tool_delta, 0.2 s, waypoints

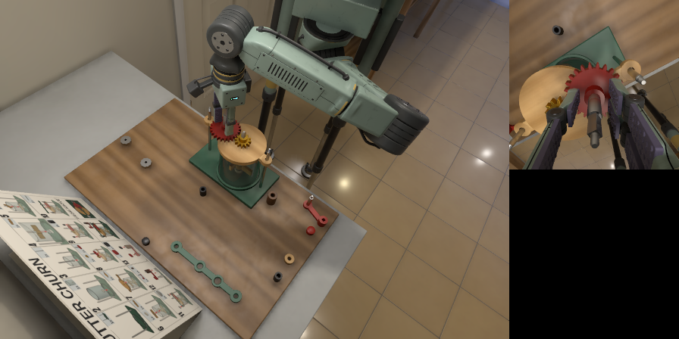R -1 617 530, 0 100 0, -36 0 93, 35. Base. Camera 807, 9 84 54, 99 -11 0

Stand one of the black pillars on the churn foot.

R504500445500500501500 B500500500
